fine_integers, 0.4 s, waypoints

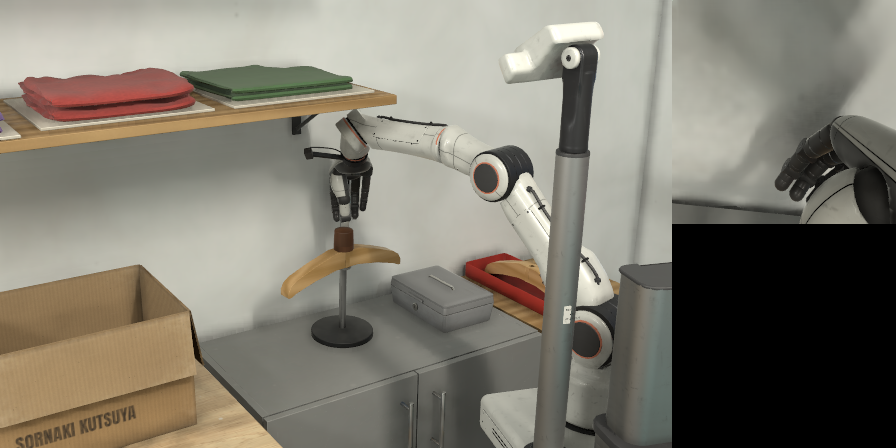R 768 332 290, -1 0 -100, 99 -12 -1, 59, tips 19 27 176, 30 108 178, 5 108 178, -18 109 173, -39 112 155. Base. Camera -1252 820 983, 92 -22 -32, -23 -97 -1
76800,33186,28995,-23470,-20773,145,5943,1888,2729,17622,2964,10765,17776,517,10840,17841,-1802,10924,17290,-3878,11187,15546,0,0,0

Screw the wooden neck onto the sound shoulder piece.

76596,32934,28722,-19910,-24191,201,7219,1803,1483,17709,3010,10741,17776,524,10798,17831,-1797,10860,17286,-3883,11227,15540,13,37,2
